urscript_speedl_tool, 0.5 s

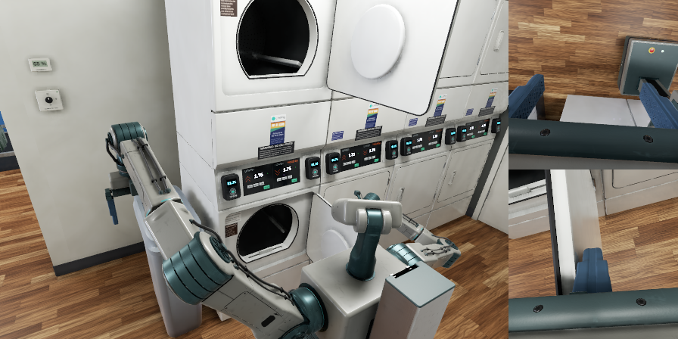R 526 924 1337, -25 85 46, 93 8 35, 0. L -291 451 668, 0 100 0, 88 0 47, 110. Camera 1726, 1 43 90, 100 -2 0

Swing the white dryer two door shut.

speedl(in_tool([0.028, -0.204, 0.042, 0.12, 0.22, -0.10]), a=5) # right
rq_move(254) # right
speedl(in_tool([0.000, -0.001, 0.000, 0.00, 0.00, 0.00]), a=5) # left
rq_move(0) # left
